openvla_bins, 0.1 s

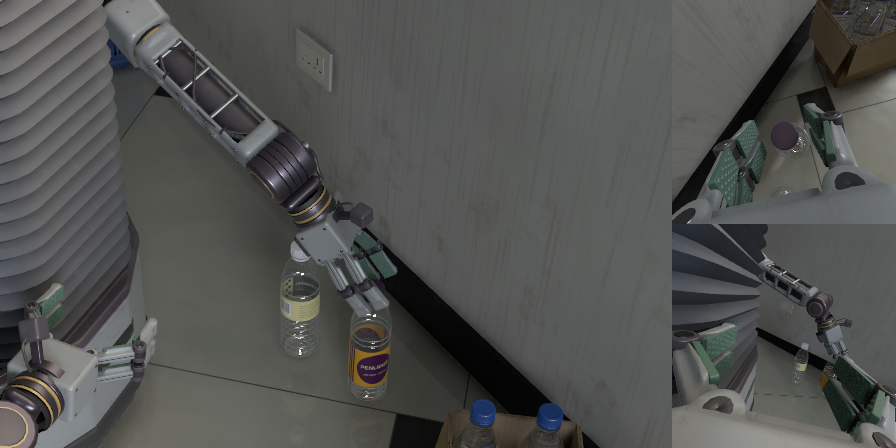R -276 111 1237, 31 -50 81, 93 32 -16, 112. L 54 90 1498, 55 72 41, -20 59 -78, 61. Camera 1184, 3 -80 -60

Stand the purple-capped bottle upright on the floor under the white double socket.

128 128 128 128 128 128 255 128 128 128 128 128 128 65
